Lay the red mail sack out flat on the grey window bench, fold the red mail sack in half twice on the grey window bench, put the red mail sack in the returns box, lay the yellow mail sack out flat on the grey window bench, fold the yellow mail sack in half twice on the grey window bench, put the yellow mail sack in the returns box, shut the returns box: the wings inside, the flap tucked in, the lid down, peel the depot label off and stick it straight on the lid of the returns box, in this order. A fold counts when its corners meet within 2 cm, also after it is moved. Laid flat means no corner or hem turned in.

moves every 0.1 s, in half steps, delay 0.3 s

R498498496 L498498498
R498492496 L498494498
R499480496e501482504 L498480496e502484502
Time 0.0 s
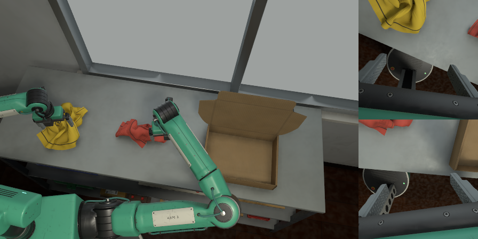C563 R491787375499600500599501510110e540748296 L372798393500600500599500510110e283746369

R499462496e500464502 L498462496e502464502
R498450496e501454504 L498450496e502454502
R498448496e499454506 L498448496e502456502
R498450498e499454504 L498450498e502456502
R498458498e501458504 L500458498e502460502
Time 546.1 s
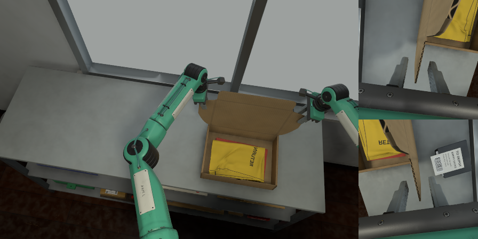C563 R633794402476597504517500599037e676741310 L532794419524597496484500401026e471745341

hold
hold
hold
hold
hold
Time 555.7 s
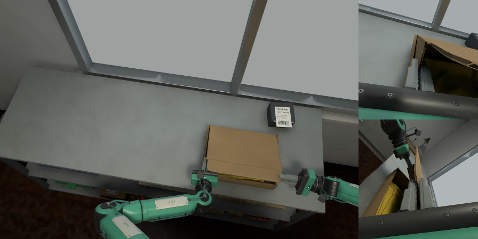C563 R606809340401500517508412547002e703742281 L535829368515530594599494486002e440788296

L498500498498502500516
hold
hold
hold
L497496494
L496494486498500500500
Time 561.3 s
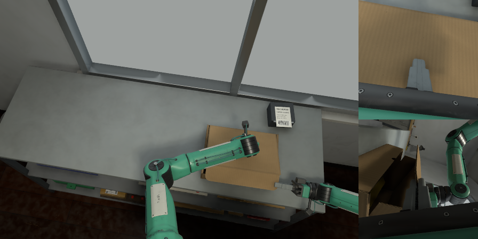C563 R605825338401499517492416446002e698754282 L575830384506593537599500483000e484774331

R499508510547500488500
R500508512547500488500
R499508510547500490500e488502514
R501506510547500488500
R500504514547500488500
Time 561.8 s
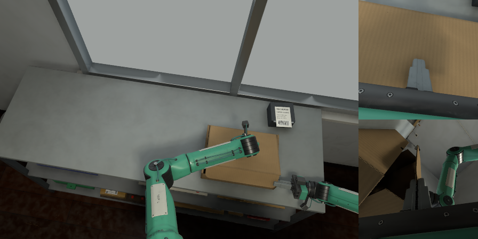C563 R606829341401499517486446417002e696758283 L575830384506593537599500483000e484774331

R500506512545500488500e488504516
R499508510543500488500e486500518 L498500496
R499512508537500489500 L498502496
R499514506529500492500 L497508494
R498514500520502495500 L497510492
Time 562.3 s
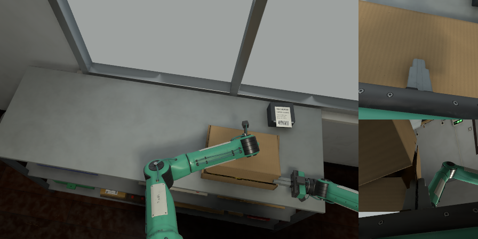C563 R606831344401499517483486402002e694758287 L575830384506593537599500483000e484774331

R498510500514502498500 L499510492
R498504500
hold
R496496501
hold
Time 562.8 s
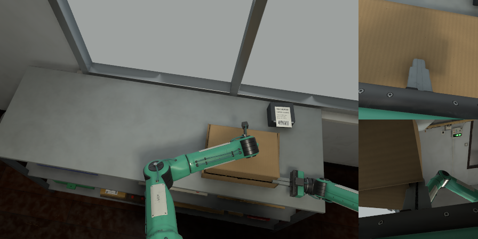C563 R607835345401500516484503401002e692761287 L575831383506593537599500483000e484774330

hold
R496498499506502499500 L499504494
R496502499508502499500 L499506492
R496508499510502499500 L497508492
R496510499510502499500e491508505 L497510492
R496508497508502499500e489504511 L497510492
R496506499508502497500e491500511 L497508492498500500500
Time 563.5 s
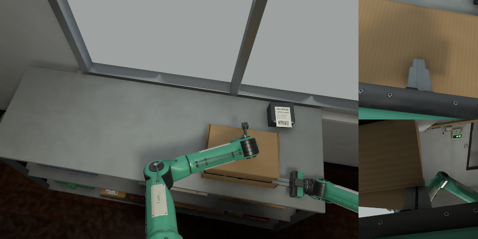C563 R607837344401500516484506401002e691762287 L575832383506593537599500483000e484775330

hold
hold
R496498501505502495500
hold
R496498501503502496510
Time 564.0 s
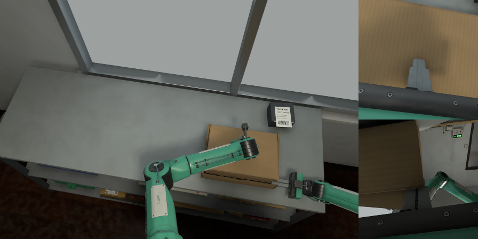C563 R607839344401498517483507402002e690763288 L575833382506593537599500483000e484775330

R496496497498502496507
R497496490490502497500
R498498488484502498500
R498498488484500500500
R499498492490500499510
R498498496496500501506
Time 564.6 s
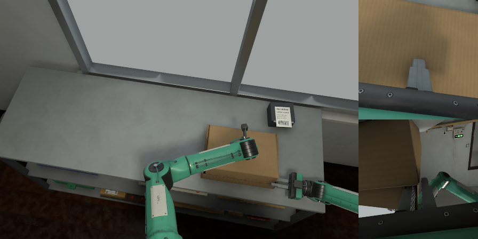C563 R606838343402501518482500402012e691761288 L575834382506593536599500483000e484776330

hold
hold
hold
hold
hold
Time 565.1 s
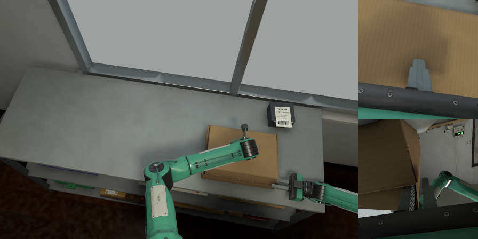C563 R606838343402501518482495402014e691761288 L575834382506593536599500483000e484776330

R507498495
R521496493500498500500 L498498500
R537494491498498502500
R545490490 L498500498
R549482490498500500500 L498506496502500500500
R547472490 L497514494
R545464490 L497524492
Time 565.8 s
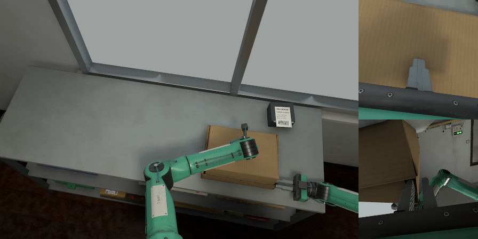C563 R614837341401500517483494402014e694759286 L575834382506593536599500483000e484776330

R541458491 L497530492
R533460494 L497528492
R524466495500498502500 L497524494
R515474494 L497518494
R508482497500500500500 L498512496
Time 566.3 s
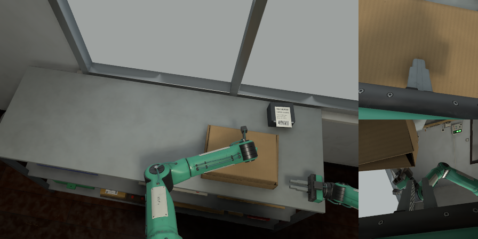C563 R626828339401501517483494402014e701751280 L575839381506593537599500483000e484778328

R502490498
L498504496
hold
hold
hold
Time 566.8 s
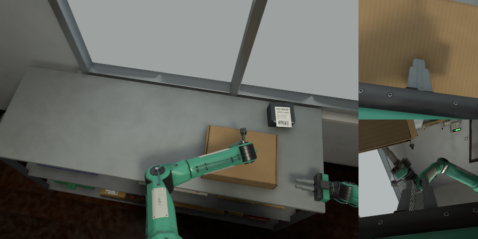C563 R628825339401500517483494402014e703748279 L575841381506593537599500483000e485779328

L498504496
L498506496
L498510496
L498512496
L498510496
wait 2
R498496502494506503500 L498502496e502494504
R499490508488514504500 L498496496
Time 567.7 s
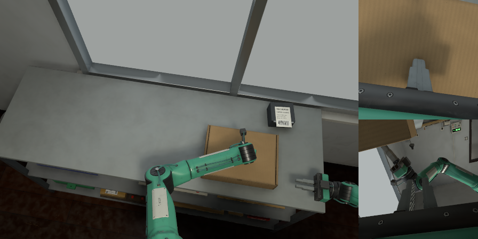C563 R628824338401500517483494402014e703748279 L575842381506592537599500483000e485780327

R500482514481526507500 L498482496
R502476518473536508506 L498470496
R503472522467542510500 L498462498
R501472526465544511509 L498462498
R501474526465544513500 L494464501500504498500
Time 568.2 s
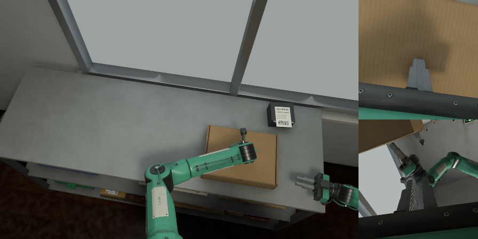C563 R629822342406500534467478408016e707746273 L575839381506593537599500483000e484778328

R502476528466544515504 L492468501500510498500
R502482534468544518500e507506479 L489470506503520496500
R503490536470542520500 L485474510505532493500
R501492540471542522500 L477480513505540493500e452476504
R501494542471544524500 L476480515505546493500
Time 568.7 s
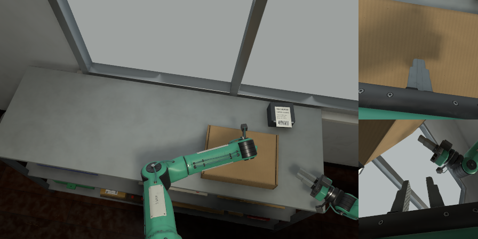C563 R630816351428506569440446441029e712745263 L574830382511592537597498475000e480774330

R502496544473546526500 L476480515505550491500
R504496544473544526500e484522520 L477482513507548491500
R504498544473542526500e482512533 L477484513507548491500
R504500546473540526500 L479484513507550491500
R504508550473536528500 L483486510507552491500
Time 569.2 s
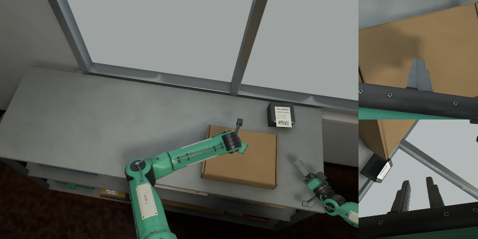C563 R631815363459515590439422485029e710752262 L568825386533589532577495437000e466768330

R505516554475528527500 L489492506507554491500
R507522558478522529500 L494496501507556491500
R509526557480518529500 L498498498507556491500
R508526559480516529500 L500498498507558491500
R508526559480514529500e470506546 L500498498509556491500
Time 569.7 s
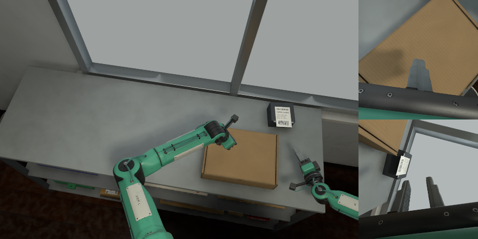C563 R633819377480529594462410520029e704755273 L565823389552584516537494407000e459764329

R506530564482514529500e466508547 L499498496507550493500
R507536566483514526500e462514545 L498498496505540495500
R509542567485512522500 L500496498503526496500
R509544567486510518500 L500498498502512498500
R504534550491506511500 L499498496502504500500
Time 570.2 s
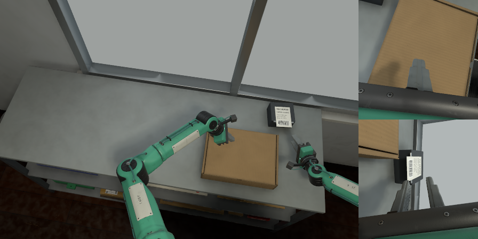C563 R635828395483541590491409540029e696758283 L565823388561579493490498400000e463766330

R504522532495504507500 L498498496
R502510514
hold
R499496496500500500500
hold
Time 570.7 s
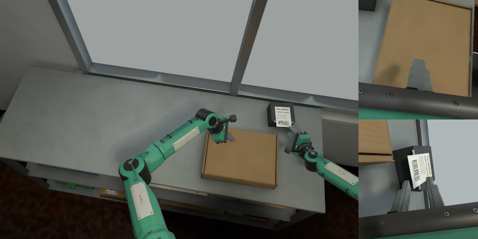C563 R637836408484546587503412547029e688762291 L564823388561579490484500401000e464766330

R498498500
R495508505
R491518511
R488526520
R487528526
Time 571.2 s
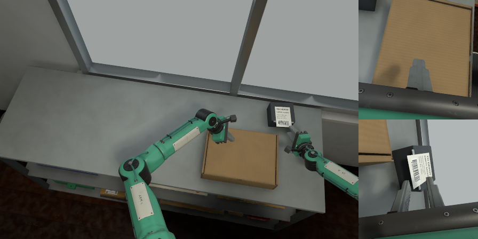C563 R636837408483546587503412547029e687763291 L565823388561579490485500401000e464766330

R490520532500502500500
R496510533
R499502526
R500498518
R501496510
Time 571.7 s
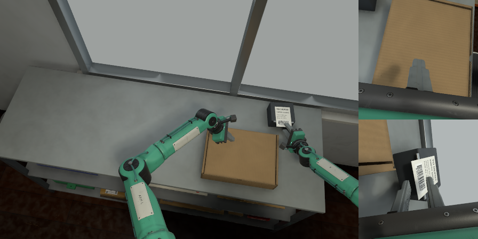C563 R634843416484546587503412547029e678769296 L564823389561579490485500401000e464766330

hold
hold
hold
hold
hold
R500498498
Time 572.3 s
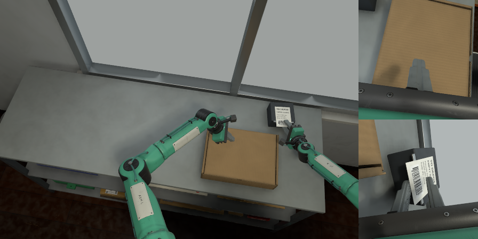C563 R634844419484546587503412547029e675770297 L564823389561579490485500401000e464766330

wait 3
R499496496500500500492
R499494496500500500482
R500492498
R501488504502500500490
R498492502
R498500496
hold
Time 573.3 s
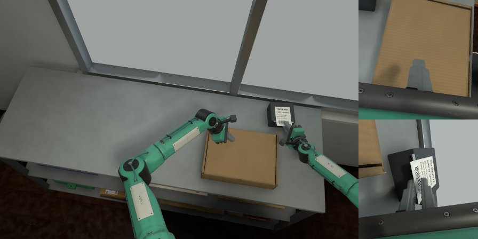C563 R635842419484545588503411546000e676769297 L564823388561579490485500401000e464766330

hold
hold
hold
R498494498
R498488500
R497480504
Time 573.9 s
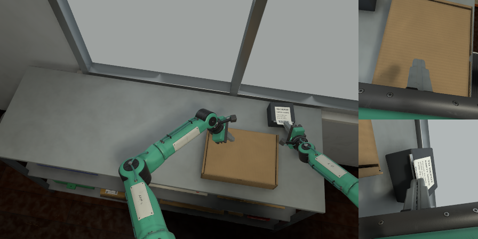C563 R635842419484545588503411546000e676769297 L565823388561579490485500401000e464766330

R497472506
R497466510
R499464508
R500460502
R500454500
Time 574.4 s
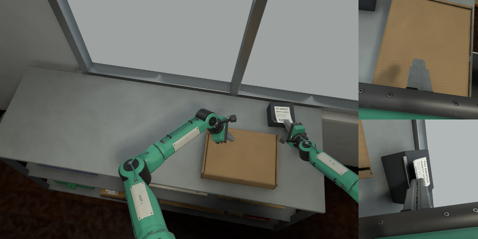C563 R634837421484546588503412547000e677764299 L564823388561579490485500401000e464766330

R499450492e514450514
R498446486e519448508
R497444480
R497446478
R500458482
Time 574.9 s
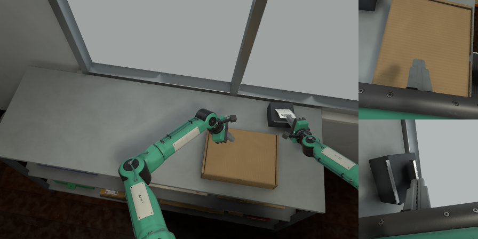C563 R634825420484546588503412547000e683752301 L564823388561579490485500401000e464766330

R498472488
R497486492
hold
hold
hold
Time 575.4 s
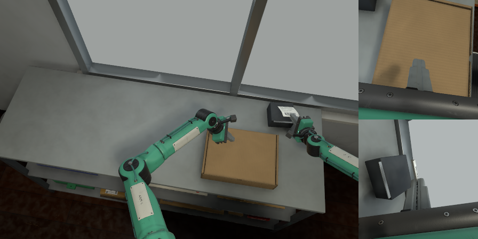C563 R634816417484546587503412547000e687745300 L564823388561579490485500401000e464766330

R489496489
R475496479498500500500
R457494465498502500500
R441494453496504501500
R428496443e488492514
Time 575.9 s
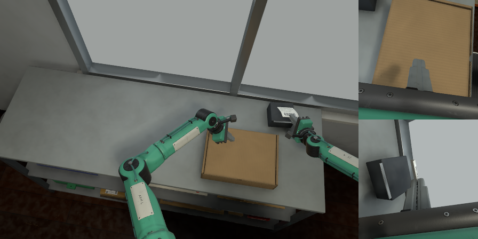C563 R631816415484546587503412547000e688744300 L565823388561579490485500401000e464766330

R424494439496504501500e484496516
R421494436496504501500e480504517
R421494436496504501500 L500498498
R424494439496504501500
R421494438494502501500
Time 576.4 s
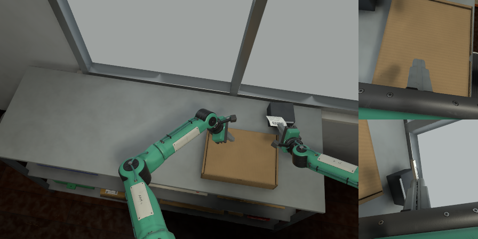C563 R613815400487549586505414550000e685743302 L564823388561579490485500401000e464766330

R423494437496502501500e465508525
R424496439496504501500
R428500443496504501500
R439508451496502501500
R457520465498502500500
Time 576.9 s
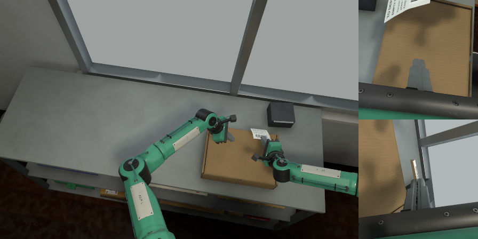C563 R592813383490553584508416554000e678746307 L564823389561579490485500401000e464766330

R477530479
R491528489
R497520494
R502508498
R502502498
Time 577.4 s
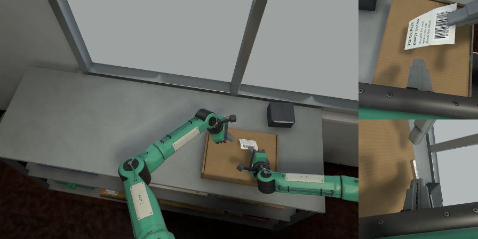C563 R582819375491554583509417555000e671753309 L564823389561579490485500401000e464766330

hold
hold
R499504496
R499510496498502498500e491500505 L502498498
R499520492e488508504 L506502499
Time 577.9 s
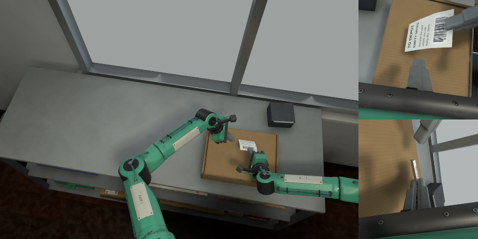C563 R582820375491554583509417555000e670754309 L564823389561579490485500401000e464766330

R498526488e490516499 L514508500
R498532482500502500500e490522497 L530520500
R497530480 L544530498
R499532478 L550538498
R499534480 L552540497
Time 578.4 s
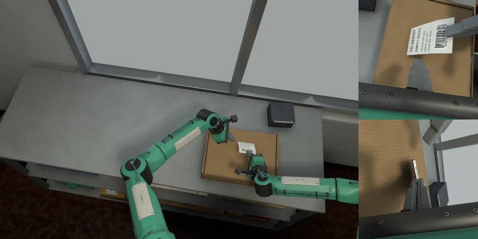C563 R581826373492555583509417556000e668757309 L568825389561579490485500401000e468767331

R498532482 L546538494
R498530486 L537534493
R499522490 L526522495
R499516492 L516512496
R499506496 L506504497
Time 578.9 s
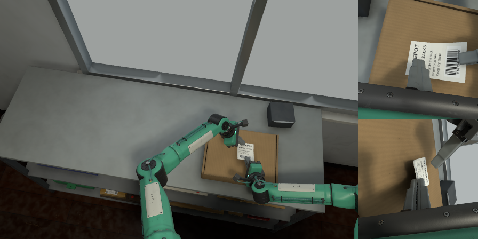C563 R581836369493555583509417556000e667764307 L580836389561579490485499401000e480773331

hold
hold
L500500498
L500504498e509494505
L500504498e511494505
L498504498502500502500e508500501
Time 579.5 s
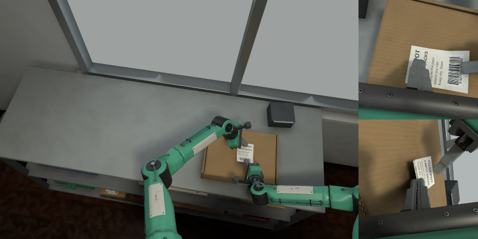C563 R581838368493555583509417556000e666765306 L583838388561579490485500401000e483774331

hold
hold
hold
hold
L500498498
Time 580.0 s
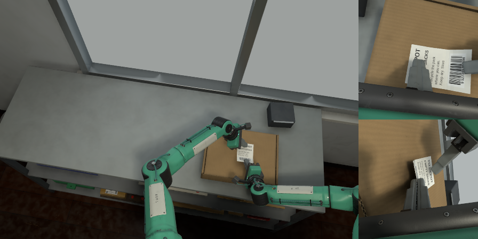C563 R581838368493555583509417556000e666765306 L583839388561579491484500401000e483773331

L500502498
L500506498
L500508498
L500508498
L500510498500502500500
L499510496
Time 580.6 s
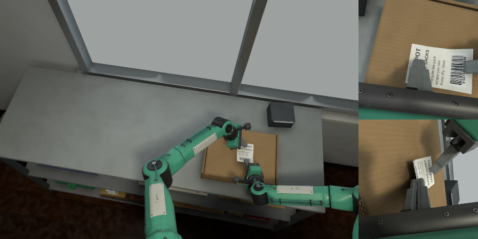C563 R581838368493555583509417556000e666765306 L582841388561579491484500401000e484774331

L500498498500500500500
hold
hold
hold
hold
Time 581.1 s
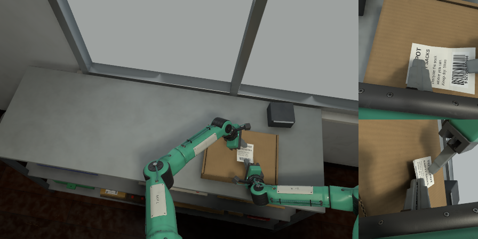C563 R581838368493555583509417556000e666765306 L583841389561579490484500401000e484774331

hold
L499492490
L498486482
L495486474
L494490469498498500500
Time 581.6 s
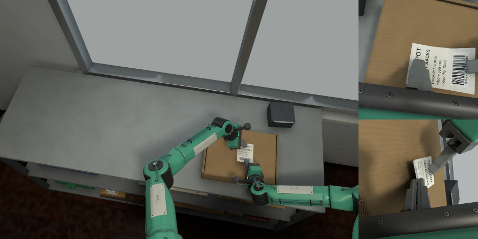C563 R581838368493555583509417556000e666765306 L583841388561579490484500401000e484774331

L494496471
L497500478
L500500488
hold
hold
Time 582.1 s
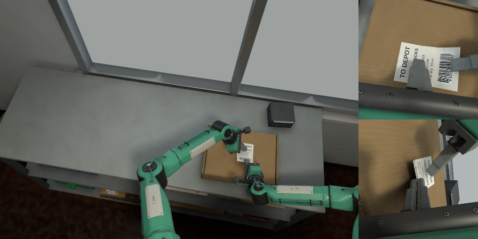C563 R581838368493555583509417556000e666765306 L581839382561579490485499401000e478774329

hold
L500500498
L500504498
L500508498
L500508498502502500500
L500508498
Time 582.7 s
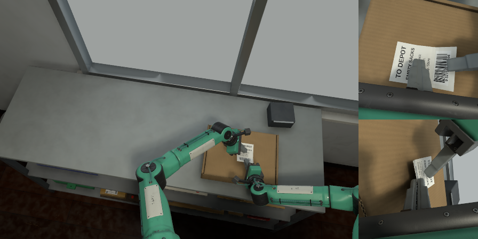C563 R581838368493555583509417556000e666765306 L581840381561579490485499401000e478775329

L500512500
R500498498 L500498498
hold
hold
hold
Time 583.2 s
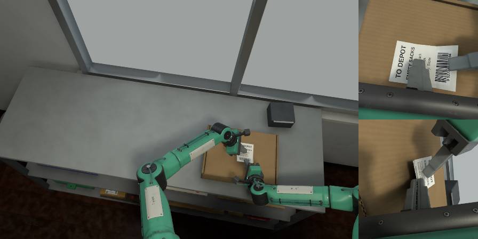C563 R581838368493555583509417556000e666765306 L581841381561579490484500401000e478775329

hold
hold
hold
R500496500500500500510
R500496500500500500509
